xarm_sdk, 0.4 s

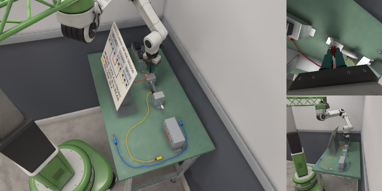R 657 -181 146, 5 -6 -100, 4 -100 7, 14. Base. Camera -103 -563 1051, 51 28 -81, 57 -82 8
arm.set_servo_cartesian([656.7, -181.3, 146.2, 176.2, -2.9, 2.6])
arm.set_gripper_position(131)
base.move(0.0, 0.0, 0.0)

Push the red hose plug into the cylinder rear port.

arm.set_servo_cartesian([577.8, -164.1, 146.1, 179.6, -0.3, -26.1])
arm.set_gripper_position(0)
